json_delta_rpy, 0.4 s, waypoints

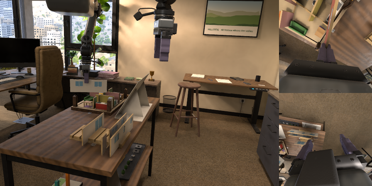R 367 -388 480, 0 0 -100, 0 -100 0, 94. L 13 372 221, 0 0 -100, 4 -100 0, 5. Base. Camera 205 -1151 544, 12 96 -25, 99 -11 5

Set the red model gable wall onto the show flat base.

{"right": {"position": {"x": -0.1, "y": 0.3, "z": -0.2}}, "left": {"position": {"x": 63.4, "y": 136.5, "z": 1.4}, "rotation": {"roll": -0.2, "pitch": 0.0, "yaw": -9.6}, "grip": 0.00}, "base": {"forward": 0.0, "left": 0.1, "turn_left": 0.0}}
